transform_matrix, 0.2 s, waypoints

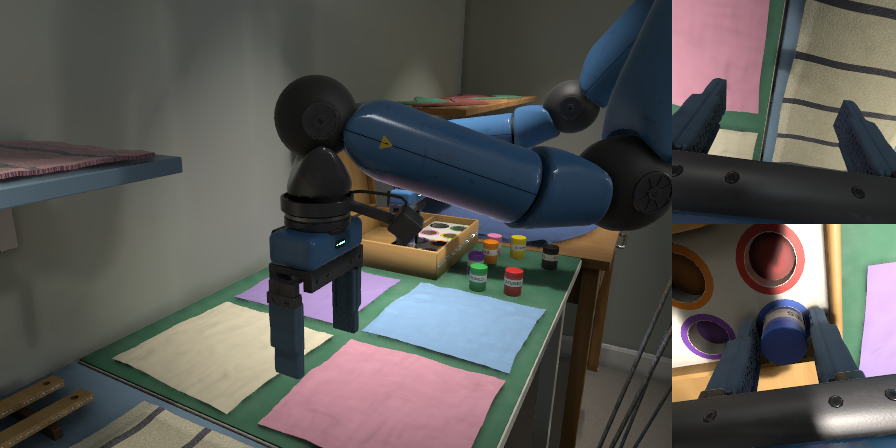R 596 -159 64, -1 0 -100, 0 100 0, 44. L 412 485 166, 0 0 -100, 0 100 0, 94. Base. Camera 146 886 426, 50 -82 -27, -85 -52 -1
right matrix: -1.000 -0.001 -0.006 0.596 -0.001 1.000 0.000 -0.159 0.006 0.000 -1.000 0.064; gripper: 0.044
left matrix: -1.000 0.000 -0.001 0.412 0.000 1.000 0.000 0.485 0.001 0.000 -1.000 0.166; gripper: 0.094
base: 0.000 0.000 0.000

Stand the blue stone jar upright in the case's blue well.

right matrix: -1.000 -0.001 -0.006 0.596 -0.001 1.000 0.001 -0.159 0.006 0.001 -1.000 0.065
left matrix: -1.000 0.000 0.000 0.412 0.000 1.000 0.000 0.485 0.000 0.000 -1.000 0.166
